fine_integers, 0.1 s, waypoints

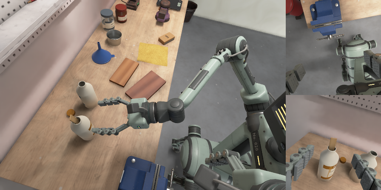R 741 67 244, 92 18 -36, 19 -98 0, 82. L 435 207 360, 0 0 -100, 0 -100 0, 116. Camera 605 206 695, 4 -49 -87, -97 -23 9
74080,6681,24358,-24951,-2435,-17149,8176,43450,20702,36017,31407,-11,0,11600

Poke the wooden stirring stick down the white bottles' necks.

73453,6549,24757,-24986,-2465,-17085,8158,43471,20711,35991,31413,-11,8,11600
